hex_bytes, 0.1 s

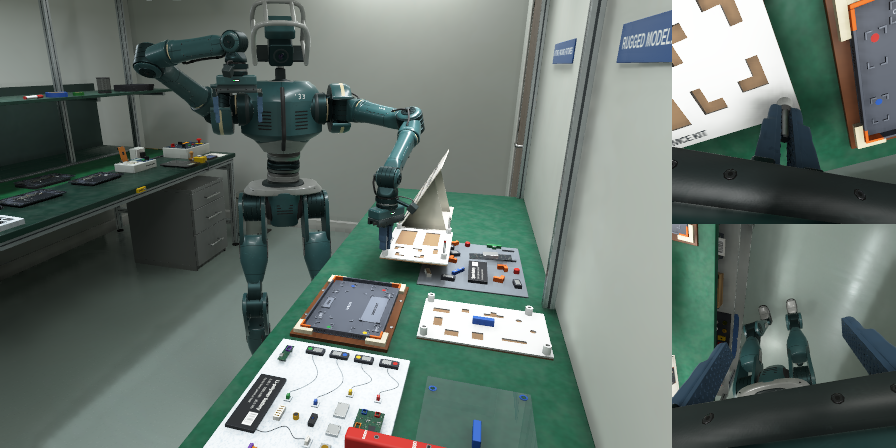R -283 151 1408, 0 100 0, -99 0 -16, 110. L 150 516 1327, -1 100 -1, -75 -1 -66, 8. Base. Camera 616, 0 32 95, 100 0 0

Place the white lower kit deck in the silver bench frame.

80080080080080080000074189D804800800800FFF800800800
